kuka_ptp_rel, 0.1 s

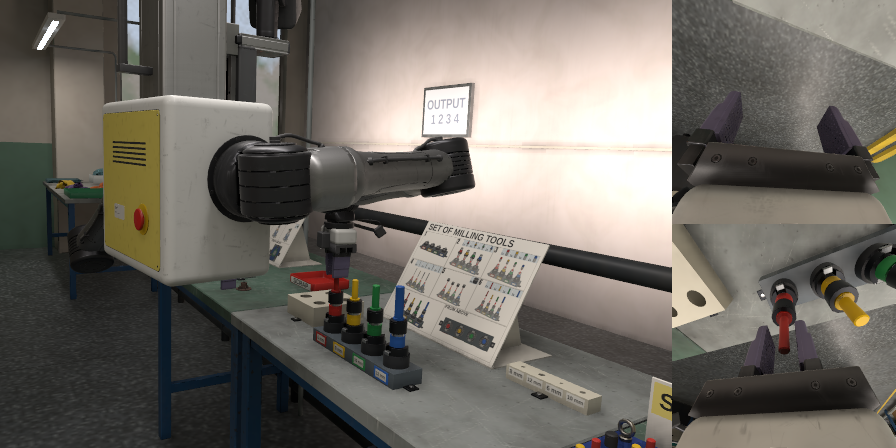R joints 95 2 -105 96 93 -75 109, 426 102 176, 0 0 -100, -26 -97 0, 28. L joints -20 53 12 144 60 -111 38, 257 369 118, 0 0 -100, 0 -100 0, 94. Torso joints 349. Base. Camera -395 -918 458, 62 78 -13, 78 -62 4

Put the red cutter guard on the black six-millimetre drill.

R: PTP_REL {A1 0.36, A2 0.07, A3 0.38, A4 0.11, A5 0.38, A6 -0.36, A7 -0.03}
